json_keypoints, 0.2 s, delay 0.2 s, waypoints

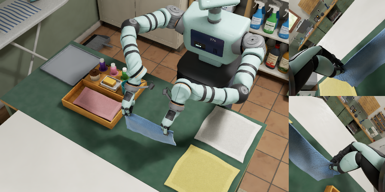R 696 -99 189, 0 1 -100, 100 4 0, 0, tips 13 29 105, 18 41 105, 5 41 104. L 689 91 189, 1 0 -100, -100 -4 -1, 1, tips 12 -30 105, 19 -42 106, 4 -44 106. Base. Camera 1425 479 1333, -56 -37 -74, -54 84 -2
{"right": {"points": [695.9, -100.1, 308.6, 686.1, -99.8, 188.6, 706.0, -99.0, 188.7], "thumb": [13.3, 29.0, 105.2], "index": [17.9, 41.3, 105.2], "middle": [5.3, 40.5, 104.3]}, "left": {"points": [687.7, 91.0, 308.7, 678.3, 90.5, 188.6, 699.1, 91.3, 188.8], "thumb": [12.2, -29.6, 104.8], "index": [18.8, -42.3, 105.5], "middle": [3.5, -43.7, 105.6]}, "base": [0.0, 0.0, 0.000]}

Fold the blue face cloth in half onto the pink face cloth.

{"right": {"points": [696.2, -99.7, 312.1, 686.0, -99.6, 192.1, 705.9, -98.9, 192.1], "thumb": [15.4, 57.1, 92.7], "index": [15.6, 23.7, 96.1], "middle": [4.4, 33.8, 100.8]}, "left": {"points": [687.1, 90.9, 312.3, 677.8, 90.4, 192.3, 697.8, 91.2, 192.4], "thumb": [15.2, -56.7, 92.9], "index": [15.2, -24.6, 96.4], "middle": [4.0, -35.3, 101.2]}, "base": [0.0, 0.9, 0.000]}
